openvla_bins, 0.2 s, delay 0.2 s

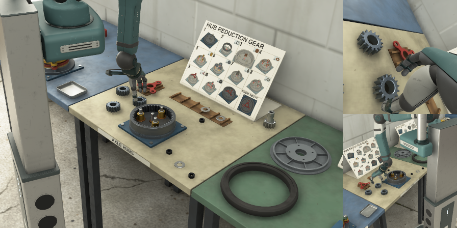R -133 -82 2051, 8 86 50, 29 -50 82, 66, tips 15 6 124, 24 87 125, 7 87 125. Base. Camera 1084, 3 -84 -54

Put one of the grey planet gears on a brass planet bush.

128 132 131 128 128 128 177 128 128 128 128 128 128 128 128 128 128 128 128
